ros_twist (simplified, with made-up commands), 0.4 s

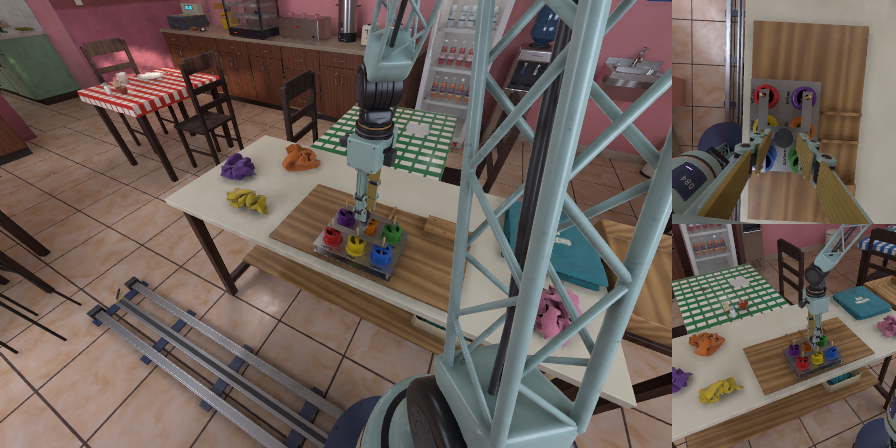R 570 -127 187, 0 0 -100, 58 -82 0, 50. Base. Head -22 44. Camera 56 179 700, 66 -27 -70, -38 -93 0

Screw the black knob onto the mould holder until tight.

twist: {linear: {x: -0.001, y: 0.000, z: 0.182}, angular: {x: 0.00, y: 0.00, z: 0.00}}
gripper: {position: 0.081}
cmd_vel: {linear: {x: 0.000, y: 0.000}, angular: {z: 0.000}}
head: {pan: 0.00, tilt: 0.00}
